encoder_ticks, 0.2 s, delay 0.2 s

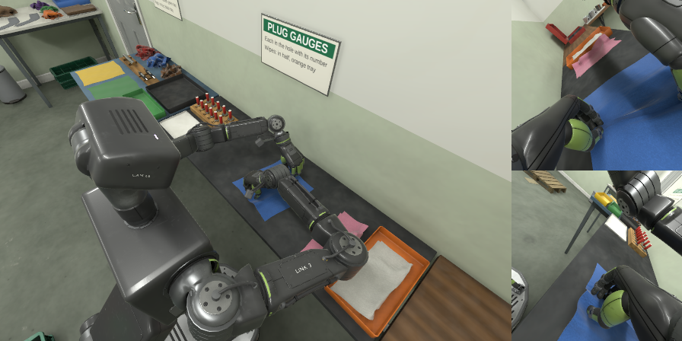R joints 77 19 -90 102 83 -51 -10, 379 91 18, -1 2 -100, -1 100 2, 20, tips 15 29 124, 21 65 126, 4 64 125, -12 65 121, -28 67 109. L joints 67 23 -60 62 94 -76 -60, 564 76 14, 1 -3 -100, 0 100 -3, 0, tips 16 -46 121, 21 -59 125, 4 -58 124, -13 -55 122, -28 -57 109. Torso joints 335. Base. Camera 42 -350 794, 41 51 -75, 77 -64 -1
2925,2267,1025,3207,2998,1470,1936,20,15,29,124,21,65,126,4,64,125,-12,65,121,-28,67,109,2806,2306,1363,2756,3119,1186,1364,0,16,-46,121,21,-59,125,4,-58,124,-13,-55,122,-28,-57,109,335,0,0,2048

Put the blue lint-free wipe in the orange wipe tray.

2921,2286,1032,3217,3008,1474,1923,30,15,24,124,21,70,126,4,69,125,-12,70,121,-27,72,109,2803,2307,1360,2754,3115,1186,1362,0,16,-53,118,20,-52,122,5,-56,124,-13,-55,122,-27,-56,109,335,0,0,2048
